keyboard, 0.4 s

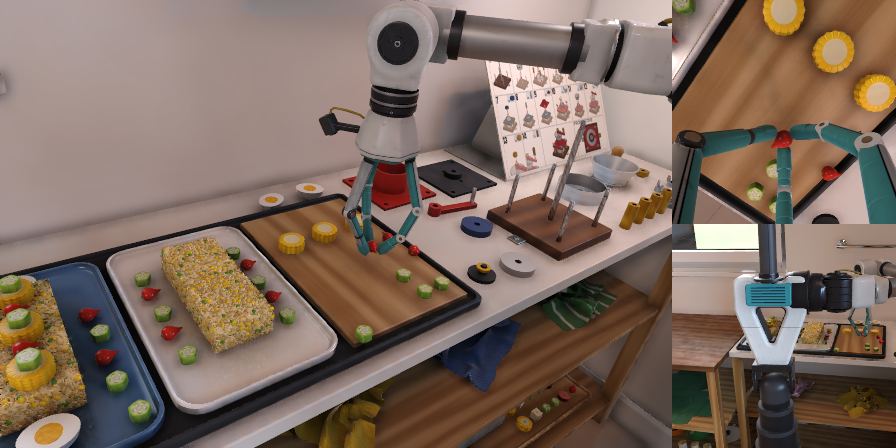R 89 404 628, 0 100 0, 72 0 70, 15, tips 0 -15 199, 12 7 200, -11 7 200. Camera 458, 4 51 86, 100 -9 0

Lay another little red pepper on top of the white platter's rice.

> a63 r15 s43 q36 x4
